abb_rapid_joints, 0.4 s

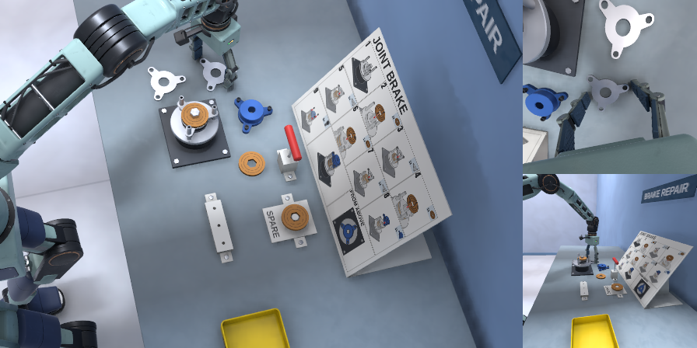R joints -20 58 20 70 -20 55 13, 564 324 840, 1 0 -100, -50 86 0, 92. Torso joints 354. Base. Camera 278 -641 2384, 19 39 -90, 96 -25 9
MoveAbsJ [-20.3,58.1,19.8,69.5,-20.4,55.3,12.7], vmax, fine, tool0;
g_MoveTo 92.0;
Set_torso [353.5];
Set_base [0.0,0.0,0.0];

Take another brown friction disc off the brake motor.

MoveAbsJ [-19.3,51.1,19.8,72.3,-17.9,59.1,15.8], vmax, fine, tool0;
